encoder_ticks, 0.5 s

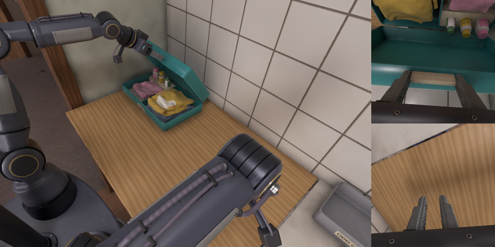R joints -21 -12 -26 97 -22 77 -74, 366 -362 211, 26 3 -97, -90 38 -23, 20. L joints -2 17 7 80 -28 38 8, 631 230 257, 75 -8 -66, 11 99 0, 70. Torso joints 405. Base. Camera 125 -417 670, 52 48 -71, 70 -72 3
1810,1914,1754,3154,1801,2922,1207,20,2023,2237,2132,2960,1729,2486,2140,70,405,0,0,2048

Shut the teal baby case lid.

1810,1914,1754,3154,1801,2922,1207,20,2024,2195,2123,3039,1722,2480,2157,67,405,0,0,2048
